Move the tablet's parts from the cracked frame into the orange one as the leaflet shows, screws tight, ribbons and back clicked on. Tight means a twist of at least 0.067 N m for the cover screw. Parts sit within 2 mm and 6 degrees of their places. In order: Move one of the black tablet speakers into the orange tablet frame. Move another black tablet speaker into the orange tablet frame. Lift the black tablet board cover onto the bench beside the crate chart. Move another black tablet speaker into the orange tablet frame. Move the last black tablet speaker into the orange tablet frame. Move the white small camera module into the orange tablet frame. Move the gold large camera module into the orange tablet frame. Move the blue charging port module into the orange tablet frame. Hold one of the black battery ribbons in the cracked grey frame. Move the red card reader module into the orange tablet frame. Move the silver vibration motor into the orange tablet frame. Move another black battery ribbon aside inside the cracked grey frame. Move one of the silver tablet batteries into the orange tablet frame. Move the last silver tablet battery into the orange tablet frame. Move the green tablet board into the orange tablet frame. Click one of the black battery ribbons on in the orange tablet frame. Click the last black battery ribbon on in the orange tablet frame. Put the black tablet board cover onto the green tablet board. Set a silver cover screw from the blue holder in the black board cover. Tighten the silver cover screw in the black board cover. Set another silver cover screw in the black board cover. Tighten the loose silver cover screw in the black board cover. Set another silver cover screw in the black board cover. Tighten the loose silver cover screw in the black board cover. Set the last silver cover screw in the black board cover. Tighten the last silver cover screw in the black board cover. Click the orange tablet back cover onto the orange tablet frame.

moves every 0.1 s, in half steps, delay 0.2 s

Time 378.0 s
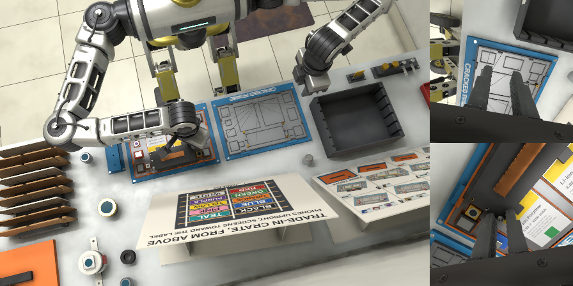C573 R472742325500600500402500518014e401697320 L551721358500600500524500403025e599677410

R500500500502394501500
R500500500500396500500
R500500500500396500500
R500500500500396500500
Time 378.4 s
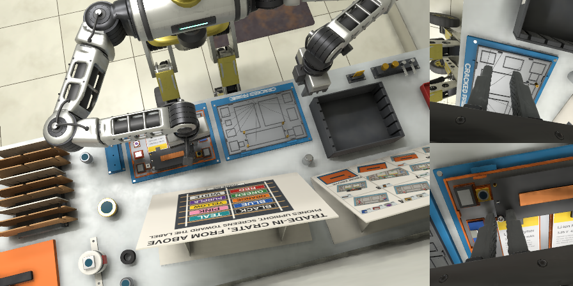C573 R472742325500600500417500444014e401697319 L551721358500600500524500403025e599677410

R500502500500396500500e500492500
R500500500500414500500
R500500500500454500500
hold
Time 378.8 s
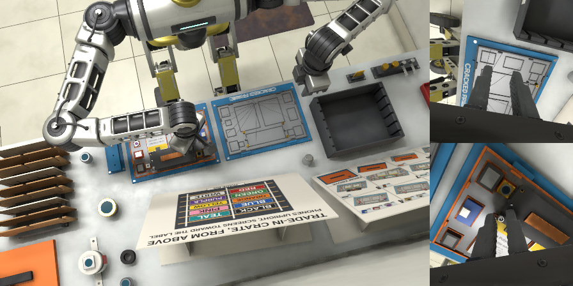C573 R472742325500600500466500406014e401696319 L551721358500600500524500403025e599676410

hold
R500500500500502500486
hold
hold
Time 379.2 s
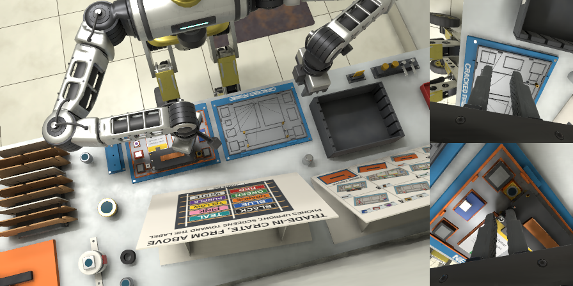C573 R472742325500600500471500404008e400696320 L551721358500600500524500403025e599676410

hold
R500500500500504500500
R500500500500538500500
R500500500500580500500
R500500500500600500500
